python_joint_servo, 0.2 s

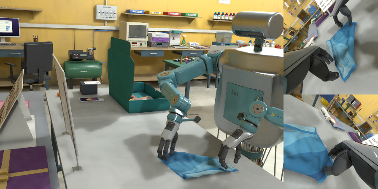R joints 77 20 -86 87 39 -62 57, 570 -19 21, 0 0 -100, 94 34 0, 41, tips 15 19 124, 21 75 125, 4 75 125. L joints 54 52 -63 131 35 -83 62, 430 182 45, -8 1 -100, -99 15 8, 42, tips 15 -18 124, 21 -75 126, 4 -75 126. Torso joints 277. Base. Camera 1287 769 568, -56 -78 -27, -82 57 5
right.servo_j([1.337, 0.343, -1.503, 1.525, 0.680, -1.085, 0.992])
right.gripper.move(0.041)
right.move_thumb(0.015, 0.019, 0.124)
right.move_index(0.021, 0.075, 0.125)
right.move_middle(0.004, 0.075, 0.125)
left.servo_j([0.936, 0.912, -1.106, 2.288, 0.604, -1.443, 1.074])
left.gripper.move(0.042)
left.move_thumb(0.015, -0.018, 0.124)
left.move_index(0.021, -0.075, 0.126)
left.move_middle(0.004, -0.075, 0.126)
torso.move(0.277)
base.move(0.000, 0.000, 0.000)

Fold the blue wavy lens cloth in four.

right.servo_j([1.326, 0.340, -1.507, 1.514, 0.670, -1.073, 0.993])
right.gripper.move(0.042)
left.servo_j([0.989, 0.930, -1.098, 2.283, 0.667, -1.425, 1.039])
left.move_thumb(0.015, -0.019, 0.124)
left.move_index(0.021, -0.076, 0.126)
left.move_middle(0.004, -0.076, 0.126)
torso.move(0.279)
